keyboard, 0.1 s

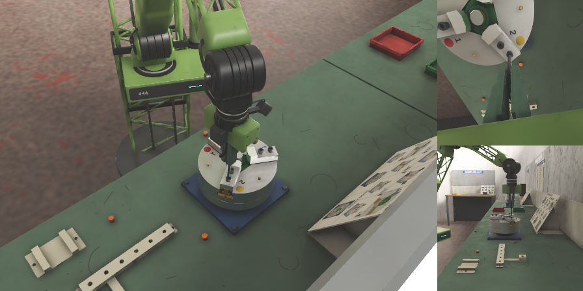R 38 640 568, 0 100 0, 71 0 -70, 5. Base. Camera 838, 2 72 70, 100 -2 0

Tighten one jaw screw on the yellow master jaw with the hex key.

> f1 q6 x5
